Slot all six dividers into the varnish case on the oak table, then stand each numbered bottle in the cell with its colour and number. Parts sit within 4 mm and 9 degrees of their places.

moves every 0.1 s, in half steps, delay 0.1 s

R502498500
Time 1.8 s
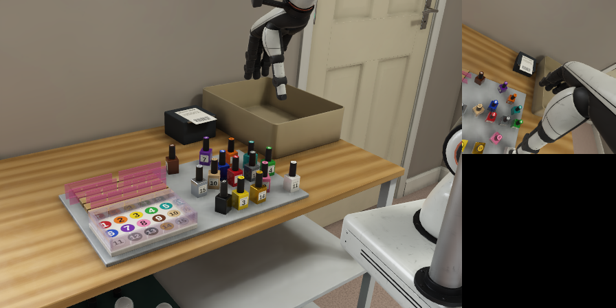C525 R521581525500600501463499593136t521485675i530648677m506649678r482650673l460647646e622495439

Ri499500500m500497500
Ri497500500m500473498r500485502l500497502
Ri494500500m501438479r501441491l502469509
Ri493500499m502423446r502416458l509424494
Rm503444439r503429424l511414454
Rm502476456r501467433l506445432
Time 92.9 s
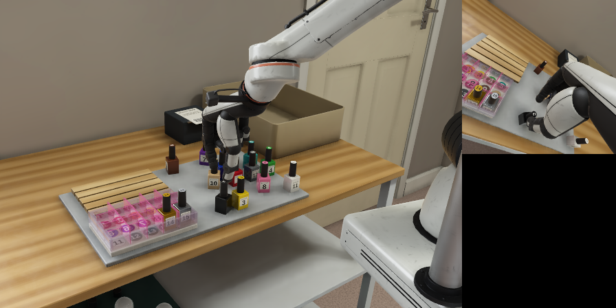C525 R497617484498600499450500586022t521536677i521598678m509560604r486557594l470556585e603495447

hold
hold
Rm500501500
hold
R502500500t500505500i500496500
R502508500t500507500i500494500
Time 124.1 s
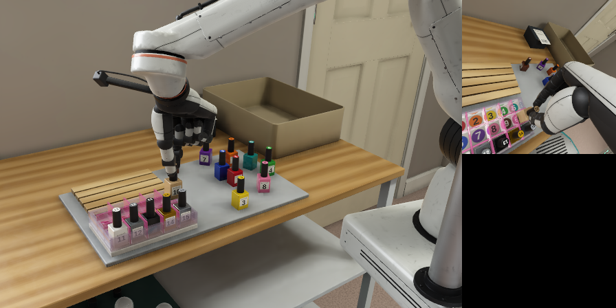C525 R472612475498600500522501598003t521548676i523581678m509564589r486561579l469559572e566507444

R502498502500498498500
R501498504502498498500
R502500502502500498500
R502504500
R502512500
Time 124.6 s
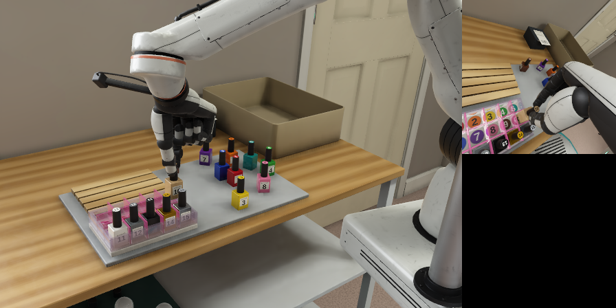C525 R472612476499600501522499598003t521548676i523581678m509564589r486561579l469559572e566508444

R502520500
R502526500
R502530500
R502530500
R502526500
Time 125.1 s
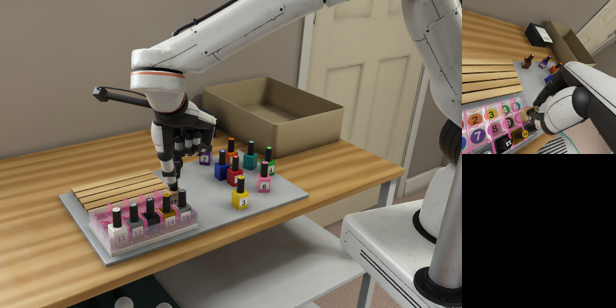C525 R472619476500600501522499598003t521548676i523581678m509564589r486561579l469559572e563509444

R502520500
R502512500
R502504500
hold
hold
R502500500t501505499i500495499
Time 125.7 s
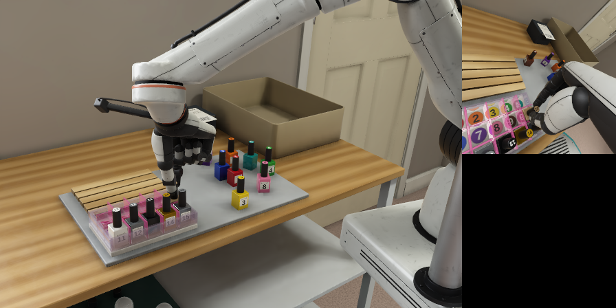C525 R472623476499600501522499598003t521548676i523581678m509564589r486561579l469559572e561510444

Rt500499500i500499500
Ri500501500
Rt500499500i500502500
R502498498t500499500i500503500
R502494498t500497500i500503500
R502482500t500491500i499511499m500499506r500500504l501498504
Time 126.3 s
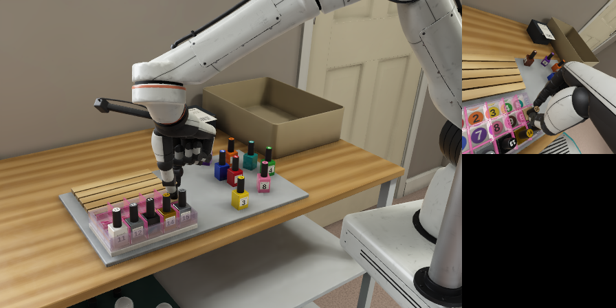C525 R472623476499600501522499598006t521546676i523583679m509564589r486561579l469559572e561510444

R501470504t500489500i498513499r500498505l500498504
R500466514t500492500m500499511r500497510l501497508
R497472528500502500500t500497500i499505500l501498506
R493482552500506500500m499501505r500500505l500500505
R491488574500508500500m499500503r500500503l500500502
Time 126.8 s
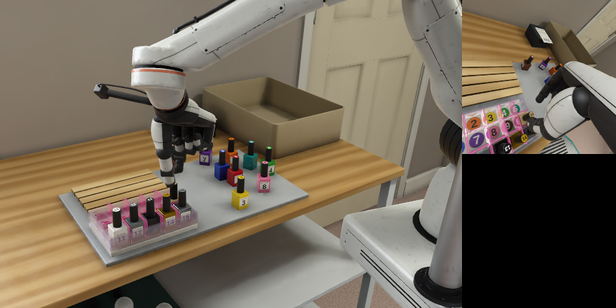C525 R472617479499600501522499597023t521535676i521597678m509562600r486558589l470556580e563509445

R489492589500510500500m500500503r500500503l500500503
R489494600500510502500m500500503
R488498604500512502500m500500503r500499502l501500502
R488498605500512502500
R486502603500510502500m500500502
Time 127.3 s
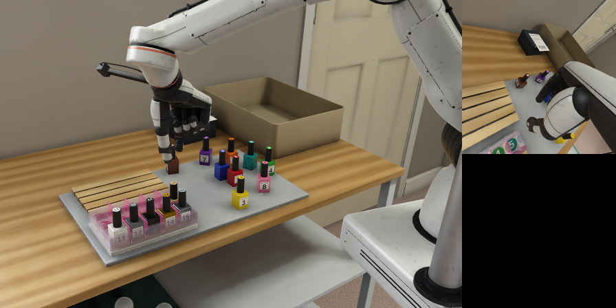C525 R468615503499600500531501595023t521536676i522597678m509562604r486557593l469556584e559513454

R487502599502510502500
R490506583502510500500
R493508564502508502500
R497512540
R498510522
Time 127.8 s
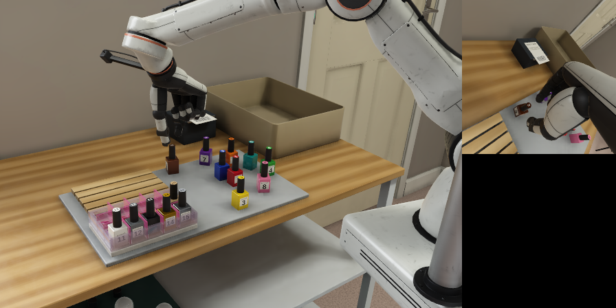C525 R465617527499600499540502592023t521536676i522597678m509562605r486557593l470556584e552522465

R499506506
R502502500
hold
hold
R502506498t500502500i500498500
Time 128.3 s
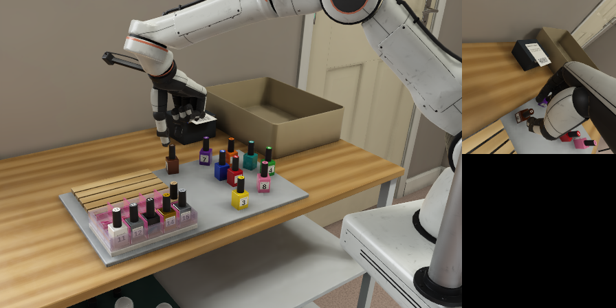C525 R465619530498600499540501592023t521536676i522597678m509562605r486557593l470556584e551523466

R502516498t500504500i500496500
R504524499t500504500
R502522498t500504500i500496500
R502518498500502500500t500503500i500496500
R502514498t500503500i500496500
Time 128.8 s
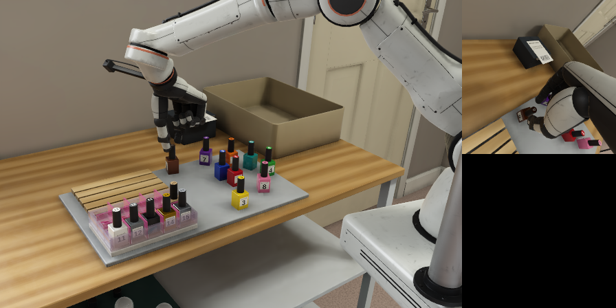C525 R465623530498600500540501592017t521540676i522594678m509562605r486557593l470556584e550524467

R502510500t500503500i500495500
R502504500t500503500i500495500
Rt500503500i500495500
Rt500504500i500495500
Ri501495500
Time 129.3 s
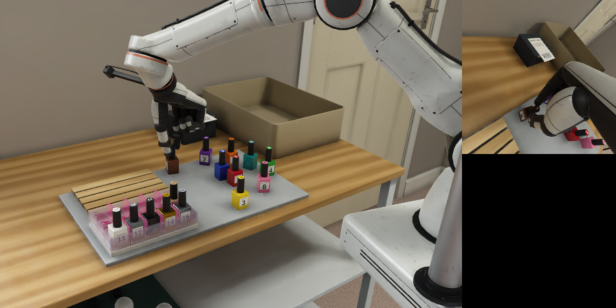C525 R465626530499600499541501591009t522544676i522587678m509562606r486557593l470556584e549525467

Rt500504500i501495500
R502496498t500504500i501495500
R502492498t499500500i500498500
R503478496t500504499i500495498m500500498r500501499l500500499
R503464494t501508498i501492497m500499495r500500496l500500496
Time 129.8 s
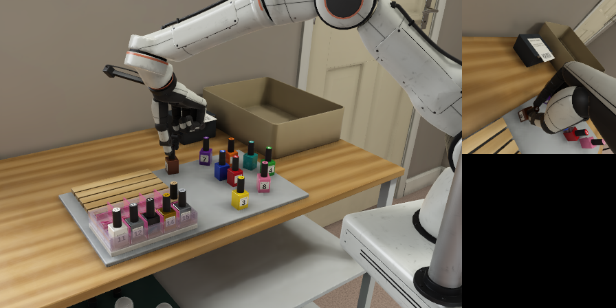C525 R465626530499600499541501591003t521547677i523582679m509562606r486557593l470556584e549525467

R503448480500498500500t501510497i501491497l501501496
R503440460500496500500m500500495r500500496l501501496
R501436433502494500500t501511497i501490497m500500495r500500496l501501496
R502444415500492500500i502490497r500500496
R500452403500490500500m500500496r500501496l500501497
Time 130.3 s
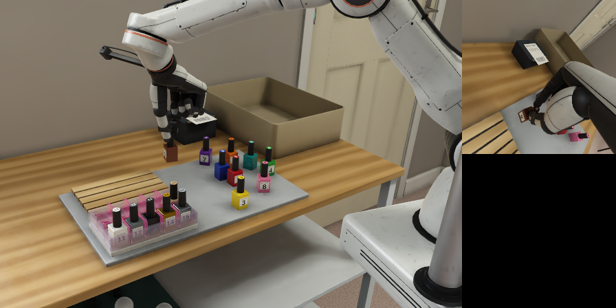C525 R465613522498600500538501592002t521549676i523581678m509562599r486557588l470557579e554519462

R501462397500490498500m500500496r499501496l500501497
R504472393498490498500
R502478393498490500500m500500496r499501496l500501497
R502484395498490500500
R501490397498490500500m500501496r500502498l500501498
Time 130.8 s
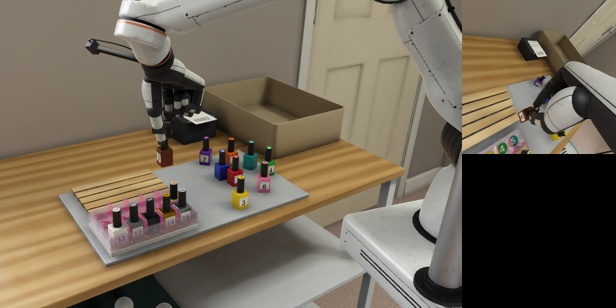C525 R465603495498600500530500596001t521549676i523581678m509562593r486558582l469558575e560511451

R502498405498492500500
R503508421498492500500m500502498r500502499
R503526448
R503540472498496500500
R502540490
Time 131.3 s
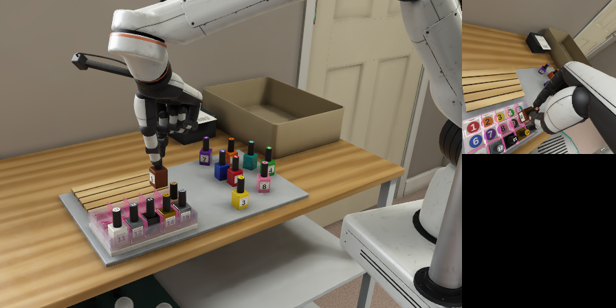C525 R465605472498600500522500597003t521549676i523581678m509564589r486560580l469559573e562510443

R502528498
R502514500
hold
hold
hold
